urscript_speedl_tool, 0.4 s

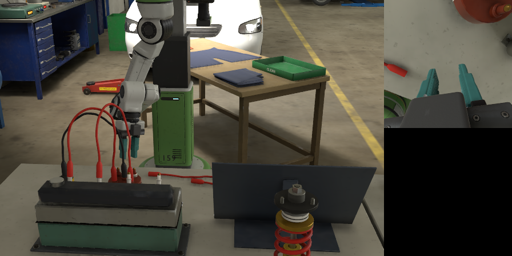R -233 690 1522, -8 98 -20, -74 -20 -64, 36. Base. Camera 1578, 0 36 93, 100 1 0

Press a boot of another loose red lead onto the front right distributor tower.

speedl(in_tool([0.074, -0.127, 0.012, 0.00, -0.38, -0.27]), a=5)
rq_move(158)
set_base([0.000, 0.000, 0.000])
